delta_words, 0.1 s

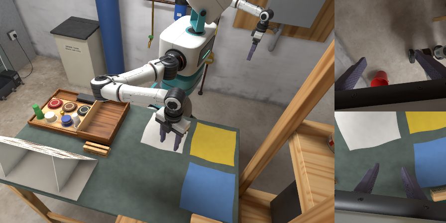R 60 744 517, 0 100 0, 80 0 -60, 58. L 627 745 1282, 0 100 0, -47 0 -88, 128. Base. Camera 898, 5 73 69, 100 -7 0

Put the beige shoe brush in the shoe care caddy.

R right 2 near 4 cw 1
